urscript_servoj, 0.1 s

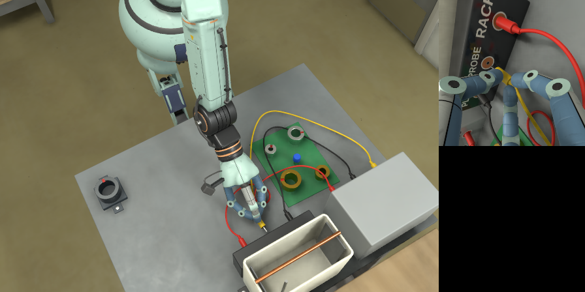R joints 16 42 110 -23 -29 -159, 606 -140 52, 74 -4 -67, -66 17 -73, 10, tips 0 -21 147, 9 3 144, -9 3 144. Torso joints 274. Base. Camera 901 -347 1028, -44 20 -87, 49 87 -5
servoj([0.2798, 0.7337, 1.9214, -0.4051, -0.5061, -2.7725])
rq_move(237)
set_thumb([0.000, -0.021, 0.147])
set_index([0.009, 0.003, 0.144])
set_middle([-0.009, 0.003, 0.144])
set_torso([0.274])
set_base([0.000, 0.000, 0.0000])

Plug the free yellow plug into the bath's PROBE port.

servoj([0.2656, 0.7373, 1.9155, -0.3437, -0.4972, -2.8005])
rq_move(255)
set_index([0.000, 0.002, 0.140])
set_middle([0.000, 0.001, 0.140])
set_base([0.000, 0.000, 0.0001])
